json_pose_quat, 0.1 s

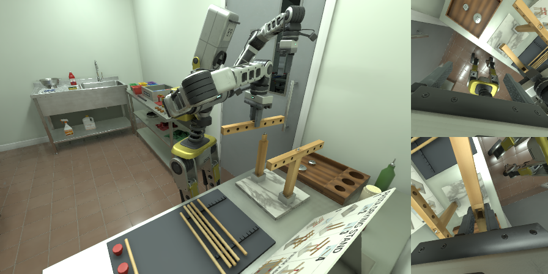R 352 -81 319, -1 0 -100, -86 50 1, 21. L 380 136 501, 0 0 -100, 0 -100 0, 110. Base. Camera 604 -780 602, -52 73 -44, 81 58 0
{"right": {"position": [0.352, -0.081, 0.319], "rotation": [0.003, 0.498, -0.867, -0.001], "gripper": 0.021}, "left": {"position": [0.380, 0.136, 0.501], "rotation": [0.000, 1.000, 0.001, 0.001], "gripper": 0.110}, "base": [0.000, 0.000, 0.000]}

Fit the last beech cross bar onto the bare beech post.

{"right": {"position": [0.358, -0.041, 0.323], "rotation": [0.000, 0.535, -0.845, -0.004], "gripper": 0.000}}
